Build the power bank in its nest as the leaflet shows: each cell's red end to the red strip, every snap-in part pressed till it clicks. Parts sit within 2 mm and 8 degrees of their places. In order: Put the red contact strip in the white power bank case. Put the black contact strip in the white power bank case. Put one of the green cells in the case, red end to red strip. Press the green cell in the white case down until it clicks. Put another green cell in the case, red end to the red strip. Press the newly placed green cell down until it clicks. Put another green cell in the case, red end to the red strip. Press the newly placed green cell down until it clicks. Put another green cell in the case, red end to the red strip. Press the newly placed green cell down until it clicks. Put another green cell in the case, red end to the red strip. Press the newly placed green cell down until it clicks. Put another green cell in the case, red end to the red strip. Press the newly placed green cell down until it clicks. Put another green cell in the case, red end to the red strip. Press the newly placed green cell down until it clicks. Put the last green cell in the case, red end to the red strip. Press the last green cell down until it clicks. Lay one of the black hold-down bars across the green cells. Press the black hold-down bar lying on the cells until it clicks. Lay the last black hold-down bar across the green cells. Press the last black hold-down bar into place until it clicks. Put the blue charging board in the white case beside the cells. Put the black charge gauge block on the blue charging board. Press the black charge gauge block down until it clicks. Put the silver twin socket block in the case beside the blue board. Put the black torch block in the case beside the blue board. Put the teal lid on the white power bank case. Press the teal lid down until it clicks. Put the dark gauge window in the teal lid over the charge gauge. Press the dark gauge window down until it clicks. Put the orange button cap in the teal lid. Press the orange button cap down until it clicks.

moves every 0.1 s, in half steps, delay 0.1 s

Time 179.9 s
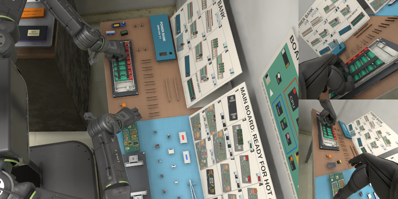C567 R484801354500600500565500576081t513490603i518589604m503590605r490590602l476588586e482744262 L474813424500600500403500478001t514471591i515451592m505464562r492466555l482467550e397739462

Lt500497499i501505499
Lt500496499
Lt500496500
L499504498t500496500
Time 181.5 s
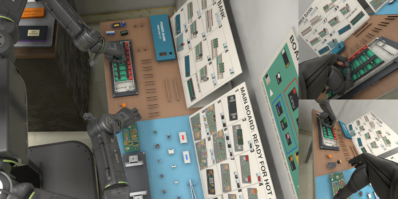C567 R483801354500600501565499576081t513490603i518589604m503590605r490590602l476588586e482744262 L475816424501600500403501478000t514467588i519460588m505463556r492466550l482467545e398739462

L496508500m500500498r500499498
L497492504
L495472504i500505499m500499498r500499498l500499499
L497452504
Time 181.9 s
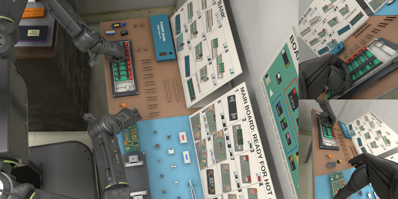C567 R484801353500600501565500576081t513490603i518589604m503590605r490590602l476588586e482744262 L474815423501600500402501478000t512466589i517459590m505463554r492465548l482467544e398739462

L496436500r500499499
L496436495t503493497l500499499
L496454497i500505497
L499474498
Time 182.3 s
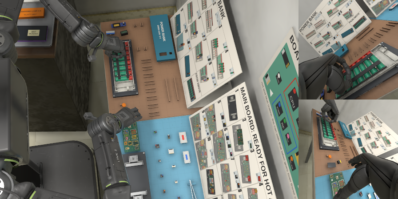C567 R484801354500600500565500576081t513490603i518589604m503590605r490590602l476588586e482744262 L474806424501600500402501478000t513466590i518459591m505462553r492464547l482465543e394737463

hold
hold
Lt503496498i501503498m500499499r499499499
Lt503498499i501501499m500500501r499500501l500500501
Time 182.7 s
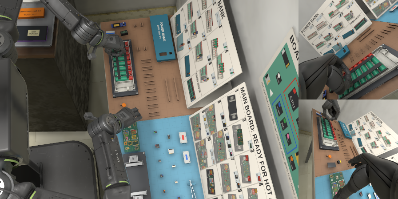C567 R484801354500600500565500576081t513490603i518589604m503590605r490590602l476588586e482744262 L474804424500600500403500478000t512466590i516459591m505462552r492464547l482465543e393737463

Lm500501503r500501502l500501502
Lt502498499i500501499m500501504r500501503
L499498498t501498499l501501502
Lm500500502
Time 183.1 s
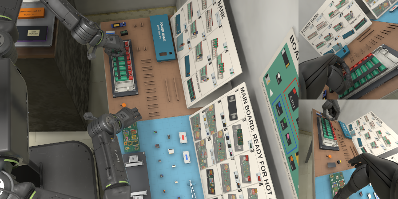C567 R484801354500600500565500576081t513490603i518589604m503590605r490590602l476588586e482744262 L474804424500600500403500478000t514466590i517458591m505463556r491465550l482466545e393737463

Lr500500501
Ll500500501
hold
Lt501499499
hold
Lt501500500i500499502
Lt500509508i498487511m500500502r500500501
Lt499525515i496468515m500500503r500500502l501500501
Lt497538513i497459510m500500505r500502503l501501502
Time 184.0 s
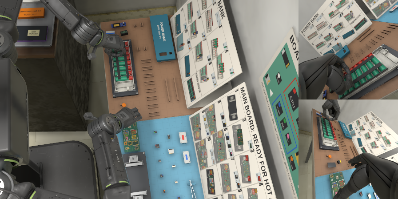C567 R484801354500600500565500576081t513490603i518589604m503590605r490590602l476588586e482744262 L474804424500600500403500478001t514471595i516451599m505463558r492465551l482466546e393737463

Lt497535505i498466501r500502503l500501503
Lt500521499r500501503l500501503
Lt501510498m500500501
hold
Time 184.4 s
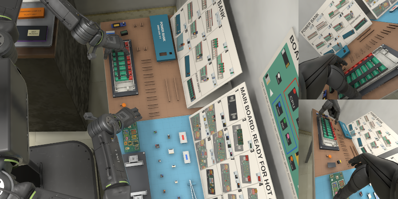C567 R484801354500600500565500576081t513490603i518589604m503590605r490590602l476588586e482744262 L474804424500600500403500478057t511507604i513412604m505463562r492467554l482467549e393737463

Lt501498500i500501500
L497498504t500489501i499507502
L498498514500498500500t500487501i500512501
L499498536500494500500t500486500i500515501
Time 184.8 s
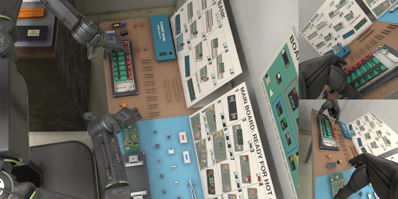C567 R484801354500600500565500576081t513490603i518589604m503590605r490590602l476588586e482744262 L474804424500600500403500478052t513504604i512415605m505463562r492466555l482468550e393737463

L502500559500488500500t500488500i500512500
L504502582500484500500t500487500i500511500
L505502598500482500500t500485500i500512500
L504502607501480502500t500487500i500512500
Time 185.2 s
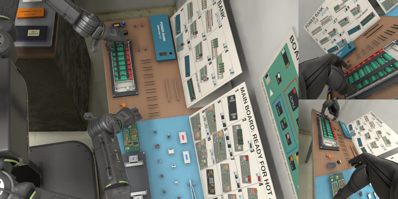C567 R484801354500600500565500576081t513490603i518589604m503590605r490590602l476588586e482744262 L475804434500600500404500472028t513488604i513431605m505463562r492466555l482468550e390736463

L504500611501478502500t500491500i500512500
L503500614502478499500t500497500i500507500
L503500614502478499500t500497499i500506499m500500499
L505500613502478499500t500499500i500503500m500500501
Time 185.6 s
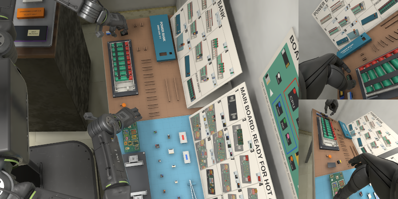C567 R484801354500600500565500576081t513490603i518589604m503590605r490590602l476588586e482744262 L476805452500600499408499461012t513478604i513444605m505463562r492466555l482468550e386736462

L504500611502478499500i500502500m500500501
L504506600502480499500t500496499i501505499m500500499r500500499l500500499
L502512583502484499500t500498500i500502500m499500500r500500501l500499500
L501522557i500502500m500500499r500499500
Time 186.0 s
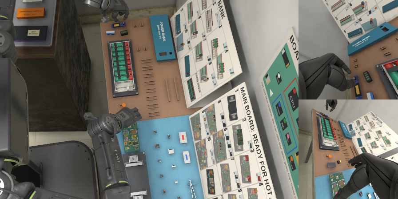C567 R484801354500600500565500576081t513490603i518589604m503590605r490590602l476588586e482744262 L477806469500600499413499451007t513475604i513448605m505463562r492466555l482467549e386735462

L500530533502494499500t500502501i500498501m500500501r500500501l500500501
L500528513t500499500i500501500
Lt500499500i500499500
hold
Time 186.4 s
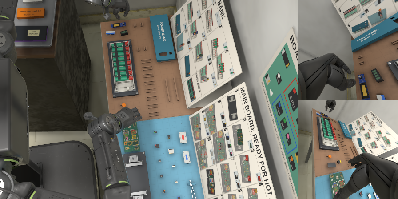C567 R484801354500600500565500576081t513490603i518589604m503590605r490590602l476588586e482744262 L478810475500600500415500448007t513475604i513448605m505463562r492466556l482467550e388736463

hold
hold
L504498489
L507498481498500501500
L508498479
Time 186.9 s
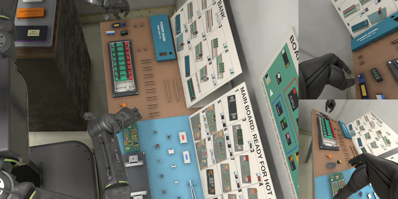C567 R484801354500600500565500576081t513490603i518589604m503590605r490590602l476588586e482744262 L478811475500600500415500448006t513474604i513447605m505463563r492466556l482467550e388736463

L507500481
L503508488
L499516494
L498524496
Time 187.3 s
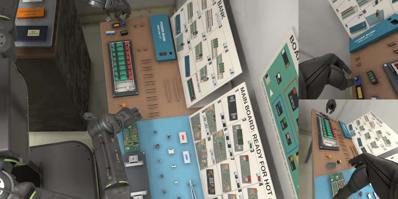C567 R484801354500600500565500576081t513490603i518589604m503590605r490590602l476588586e482744262 L479811472499600499415499448006t513474604i513447605m505463563r492466556l482467550e390737463

L498528496t500498500i500502500
L498524496t500496500i500505500
L499516498t500496500
L497508499t499496500i500505500
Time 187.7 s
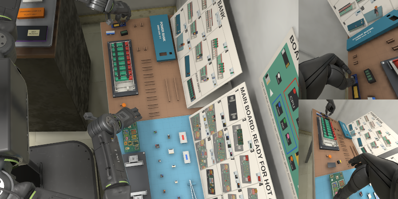C567 R484801354500600500565500576081t513490603i518589604m503590605r490590602l476588586e482744262 L479816472499600499415499448004t513473604i513449605m505463563r492466556l482467550e392738463

Lt500496500i501505500
Lt500496500i501505500
Lt500499500i500502500
Lt500497499i500506498m500500498r500500498l501500499
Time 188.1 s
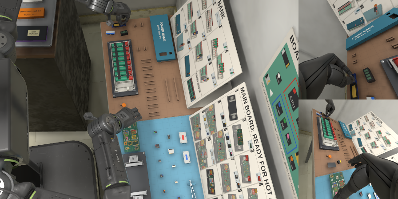C567 R484801354500600500565500576081t513490603i518589604m503590605r490590602l476588586e482744262 L479817472499600499415499448000t513469605i514453606m505463563r492466556l482467550e392738463

Li501506497m500500497l501500498
Lt500494499i501507498r500500497
Lm500500497l500500498
Lt501494498r500500498l500500498
